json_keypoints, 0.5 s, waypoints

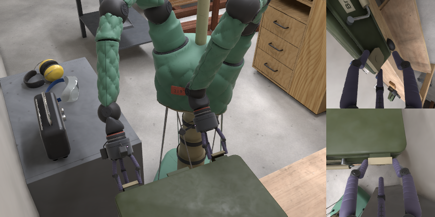R 695 -71 69, 53 45 -72, 83 -43 34, 61. L 477 176 63, 56 47 -68, -52 -44 -73, 62. Camera 1326 247 966, -73 -23 -64, -30 95 0
{"right": {"points": [631.7, -125.1, 155.6, 661.4, -53.8, 55.1, 729.3, -89.1, 83.1]}, "left": {"points": [409.5, 119.2, 144.9, 455.4, 157.6, 33.2, 497.9, 193.6, 92.9]}}

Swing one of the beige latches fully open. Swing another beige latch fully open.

{"right": {"points": [610.4, -143.5, 125.5, 646.5, -70.2, 29.8, 708.4, -103.8, 57.2]}, "left": {"points": [396.0, 107.3, 115.2, 443.9, 147.7, 6.2, 482.6, 180.4, 60.9]}}
